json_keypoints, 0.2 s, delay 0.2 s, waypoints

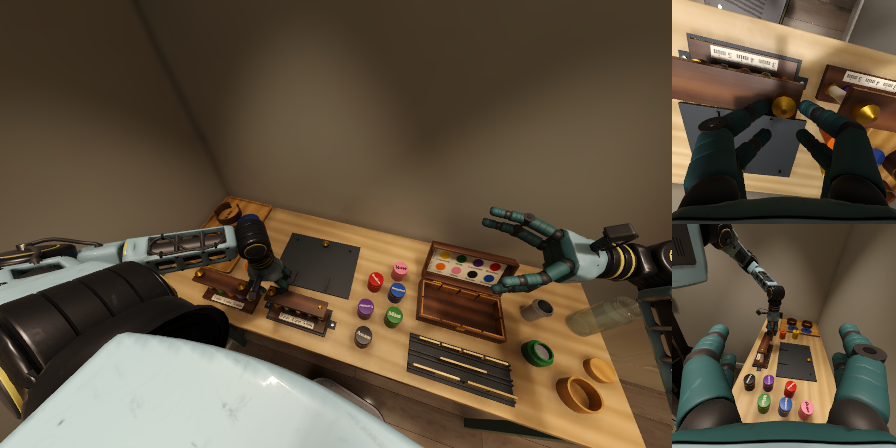R 446 -112 410, -26 96 -12, 95 28 15, 112, tips 19 -66 131, 19 66 131, -19 66 131, -19 -66 131. L 283 328 128, -2 0 -100, -39 92 1, 30, tips 18 23 131, 19 -23 131, -19 -22 131, -19 22 131. Base. Camera 121 36 748, 56 30 -78, 47 -88 0
{"right": {"points": [477.5, -227.4, 424.7, 383.9, -130.6, 400.5, 509.0, -94.3, 419.7], "thumb": [18.6, -65.8, 131.2], "index": [18.6, 65.7, 131.2], "middle": [-18.6, 65.7, 131.2], "ring": [-18.6, -65.7, 131.2]}, "left": {"points": [285.6, 327.3, 247.5, 273.7, 350.7, 127.8, 292.8, 305.0, 127.2], "thumb": [18.4, 22.5, 131.2], "index": [18.6, -23.2, 131.3], "middle": [-18.6, -22.4, 131.1], "ring": [-18.6, 22.2, 130.9]}, "base": [0.0, 0.0, 0.000]}

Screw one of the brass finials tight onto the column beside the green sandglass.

{"right": {"points": [477.6, -227.8, 424.4, 384.0, -130.9, 400.2, 509.1, -94.7, 419.6]}, "left": {"points": [277.3, 339.0, 247.7, 253.0, 349.5, 128.0, 297.1, 326.3, 127.4], "thumb": [18.4, 22.4, 131.3], "index": [18.6, -23.0, 131.3], "middle": [-18.6, -22.2, 131.3], "ring": [-18.6, 22.1, 131.1]}, "base": [0.1, -0.1, 0.000]}
